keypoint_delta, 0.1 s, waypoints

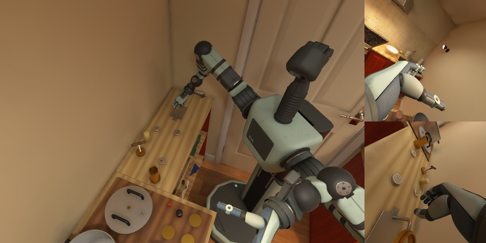R -22 941 951, -28 95 17, -67 -6 -74, 24, tips 13 21 105, 18 57 105, 3 57 105, -10 58 102. L 75 447 111, -99 -1 11, 11 -5 99, 81, tips 13 10 103, 18 -89 104, 3 -89 105, -11 -90 102. Base. Camera 1078, 0 75 66, 100 0 0

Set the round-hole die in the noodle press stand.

R500501499503500504497500498t500501500i500501500m500500500r500499500 L500500499500500501500500501 B500500500
